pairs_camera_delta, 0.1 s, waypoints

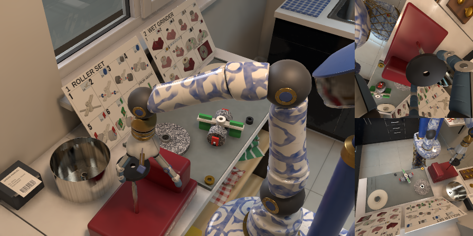R -95 144 1088, -6 72 69, -87 -38 31, 139, tips 0 -111 126, 53 31 147, -52 30 147. Base. Camera 1961, 1 -74 -67

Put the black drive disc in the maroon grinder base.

position x=+2 y=+25 z=-8 rotation rx=-0.1 ry=-0.3 rz=+0.0 grip=-16 thumb thumb_x=+0 thumb_y=-1 thumb_z=+0 index index_x=-19 index_y=-3 index_z=+0 middle middle_x=+19 middle_y=-3 middle_z=+0 | base forward=+0 left=+0 turn_left=+0.0
